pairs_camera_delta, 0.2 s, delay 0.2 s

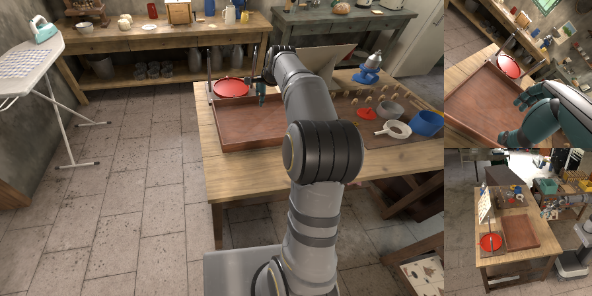R 134 -175 716, 0 66 76, 0 -76 66, 46, tips 12 10 104, 18 69 105, 3 69 105. Base. Head -6 49. Camera 741, 0 -66 -75

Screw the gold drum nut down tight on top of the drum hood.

position x=-1 y=+0 z=-1 thumb thumb_x=+0 thumb_y=+0 thumb_z=+0 index index_x=+0 index_y=+0 index_z=+0 middle middle_x=+0 middle_y=+1 middle_z=+0 | base forward=+23 left=-27 turn_left=+0.4
